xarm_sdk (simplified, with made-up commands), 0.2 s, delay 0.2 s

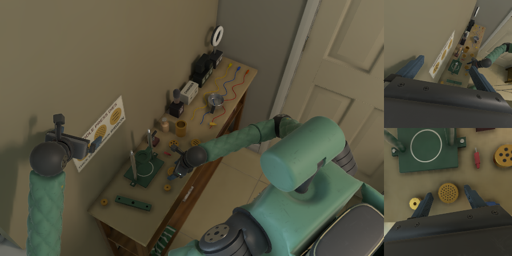R 579 51 24, 43 24 -87, 50 -87 0, 76. L 602 391 561, 55 -58 -60, -78 -62 -11, 110. Camera -99 565 1467, 45 -41 -80, -64 -77 3
right.set_servo_cartesian([579.0, 50.6, 23.7, 179.7, -29.7, 29.8])
right.set_gripper_position(587)
left.set_servo_cartesian([602.1, 391.0, 560.6, -169.4, -52.2, -59.8])
left.set_gripper_position(850)

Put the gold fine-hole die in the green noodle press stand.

right.set_servo_cartesian([582.7, 52.1, 17.6, 179.7, -29.8, 29.9])
left.set_servo_cartesian([601.5, 390.5, 560.8, -169.5, -52.2, -59.8])
